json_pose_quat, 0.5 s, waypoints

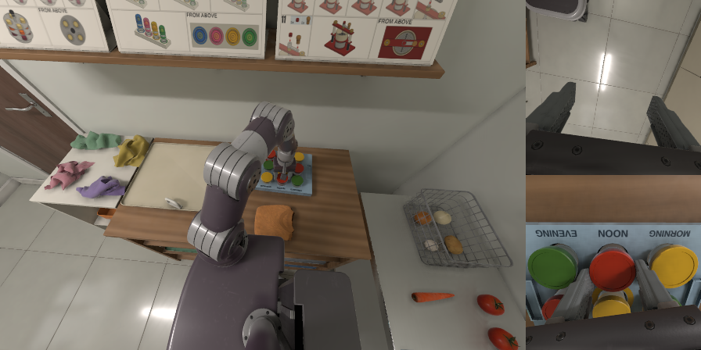R -114 -562 70, 0 0 -100, 99 12 0, 56. L 321 431 192, 0 0 -100, 0 100 0, 94. Base. Head -86 57. Camera -55 -71 839, 4 -54 -84, -100 -7 0
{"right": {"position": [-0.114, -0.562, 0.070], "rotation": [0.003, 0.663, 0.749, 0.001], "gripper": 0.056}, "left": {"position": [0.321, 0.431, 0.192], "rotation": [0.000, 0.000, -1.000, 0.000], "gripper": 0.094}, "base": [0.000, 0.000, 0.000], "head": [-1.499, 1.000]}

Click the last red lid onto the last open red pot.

{"right": {"position": [-0.114, -0.560, 0.059], "rotation": [0.004, 0.662, 0.749, -0.002], "gripper": 0.044}, "left": {"position": [0.322, 0.433, 0.191]}, "head": [-1.498, 1.000]}
